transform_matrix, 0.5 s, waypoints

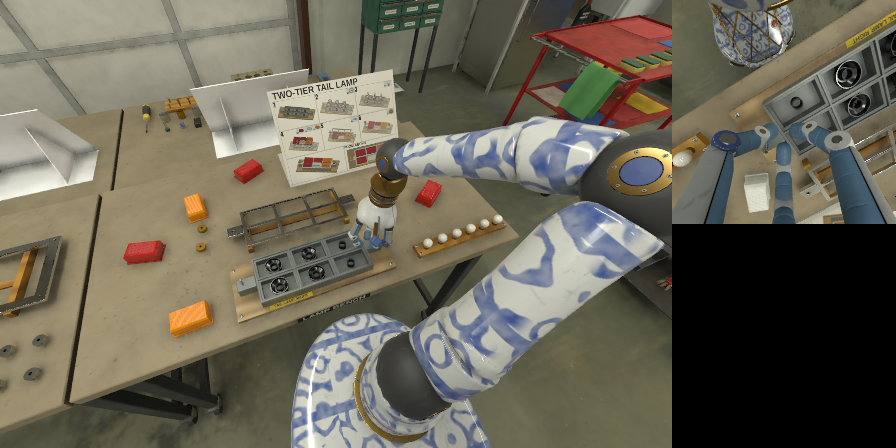R 378 -47 960, -1 14 -99, 81 58 7, 16, tips 0 -16 146, 14 8 147, -14 8 146. Base. Camera 12 131 1547, 59 -16 -79, -26 -97 0
matrix: -0.586 0.810 -0.009 0.378 0.802 0.581 0.139 -0.047 0.118 0.074 -0.990 0.960; gripper: 0.016; thumb: 0.000 -0.016 0.146; index: 0.014 0.008 0.147; middle: -0.014 0.008 0.146
base: 0.000 0.000 0.000

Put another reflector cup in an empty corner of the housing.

base: 0.012 -0.129 -0.002
